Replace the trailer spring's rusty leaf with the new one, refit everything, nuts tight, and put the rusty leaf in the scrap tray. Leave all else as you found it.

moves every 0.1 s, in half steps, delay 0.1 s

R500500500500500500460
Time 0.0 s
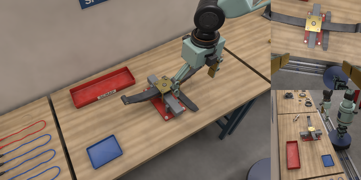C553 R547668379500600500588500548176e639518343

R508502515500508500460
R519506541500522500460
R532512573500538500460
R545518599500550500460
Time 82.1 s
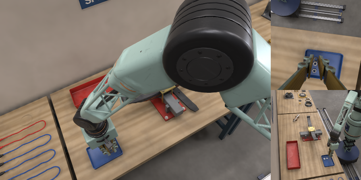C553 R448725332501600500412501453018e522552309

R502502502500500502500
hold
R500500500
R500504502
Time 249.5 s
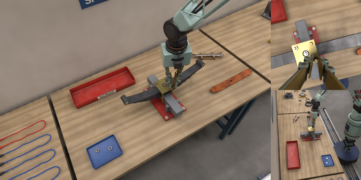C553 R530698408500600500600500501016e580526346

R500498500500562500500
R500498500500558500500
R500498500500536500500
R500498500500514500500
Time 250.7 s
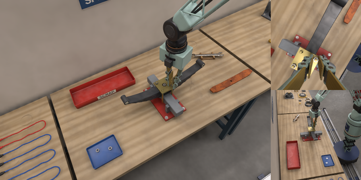C553 R530698408500600500575500434018e580526346

R500500500500502500510
R500500500500502500505
hold
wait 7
R498474500
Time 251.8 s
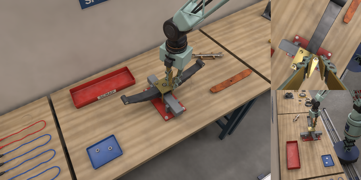C553 R530698408500600500574500433023e580526346

R495450495500496500505
R477442479500488500500
R453456461500480500500
R425470439500470500500
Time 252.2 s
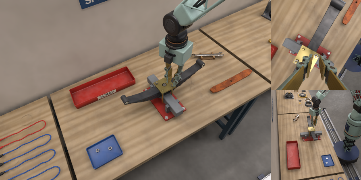C553 R526688405500600500578500438028e581521338

R407478425498462500500
R398484419498460500500
R396484417498458500500
R398484416498458502500
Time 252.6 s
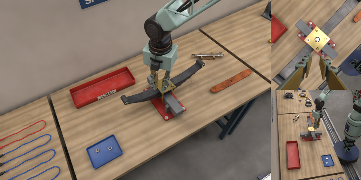C553 R507683389501600501592500461028e572521328

R398490419498458502500
R400506420498458502500
R402526420497460504500
R409552427495462503500
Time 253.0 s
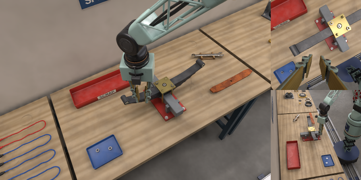C553 R485683372502600501600499492028e559525320

R416572432495466503500
R418586436497468504500
R422588437497468504500
R424590437499468506500
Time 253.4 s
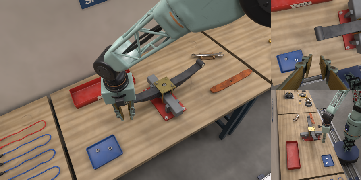C553 R467698357502600500598498517028e542536318

R424590439499468506500
R427586440499470504500
R433580446499472504500
R449564459497478506500
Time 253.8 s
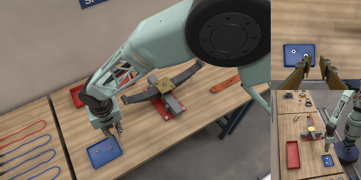C553 R453714346502600501593498537028e529546314

R467544473497486506500
R485522490
hold
hold
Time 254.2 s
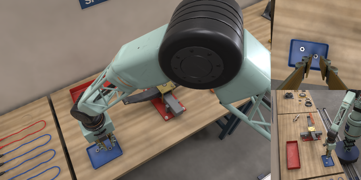C553 R445724339502600500588499548028e521554312

hold
R500524502500502502500
R500544502
R500550502500502500500
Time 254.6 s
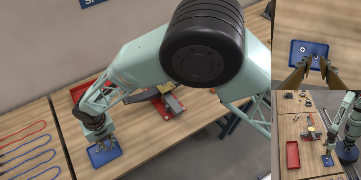C553 R445727339500600500588500547028e519556313

R500536500
R500520500
R502510500502500500472
R502504500
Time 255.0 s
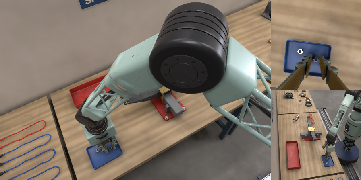C553 R445734340500600500589500546028e517560314

hold
hold
hold
hold
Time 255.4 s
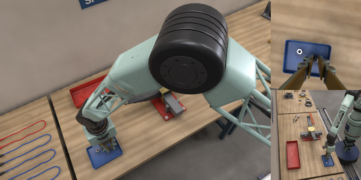C553 R445734340500600500589500546018e517560314

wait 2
R500480500
R500458500
R504444503
R509444509
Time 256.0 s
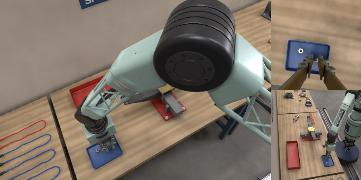C553 R445727340499600501589500546018e520555313

R525436526
R539422542498502500500
R550412551
R555408556498502498500
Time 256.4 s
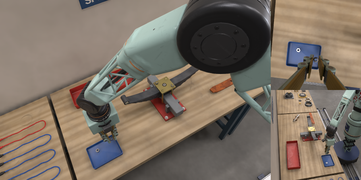C553 R452711348498600500589502546018e532544315

R557406558
R556406562501502496500
R560408565
R564414567501502496500
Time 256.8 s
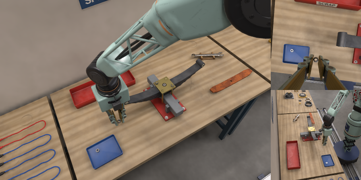C553 R465690360498600500589502545018e548532318

R571432574501502496500
R578452581501504496500
R583478588
R584498592501502496500
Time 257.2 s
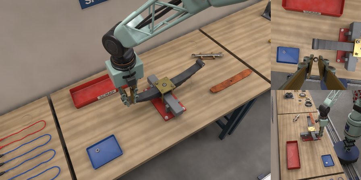C553 R481679377498600499590502543018e561525324

R586512592501502496500
R586516592503504496500
R586518592
R587522591
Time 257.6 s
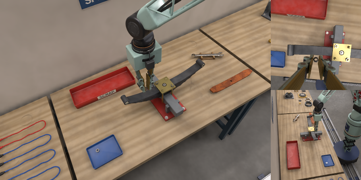C553 R500682397499600499591502541018e570525335

R587524591503504496500
R585522588
R576522581
R564524567504502499500
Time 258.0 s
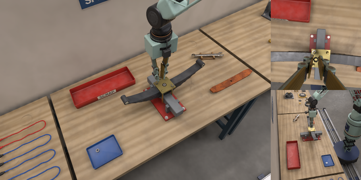C553 R518686415499600498592502540018e577527346

R539532542
R516536518
R501524504
R498508500
